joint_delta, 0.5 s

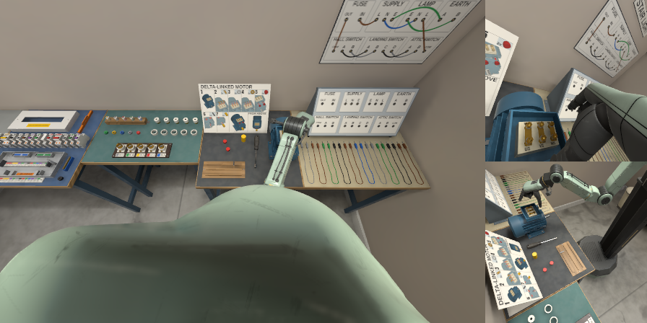R joints 4 16 105 -12 -73 14, 706 -69 228, 20 -7 -98, 92 -33 21, 81, tips 20 -13 147, 20 121 150, 8 53 90, -13 48 79. Torso joints 752. Base. Camera 92 20 914, 46 15 -88, 31 -95 0

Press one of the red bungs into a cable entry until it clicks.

R442500528447444573471t500524501i499487500m500499500r500500500 B500500500
